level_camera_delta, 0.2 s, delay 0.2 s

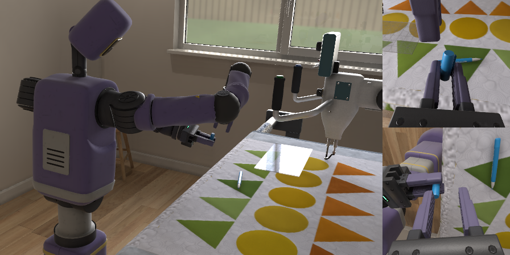R 117 358 1220, -23 97 6, 95 24 -23, 30. L 83 407 1215, 95 23 -23, -27 17 -95, 14. Camera 1437, 2 29 96, 100 -5 0

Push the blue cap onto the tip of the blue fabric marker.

R525524475490494492500 L499502472541512478486
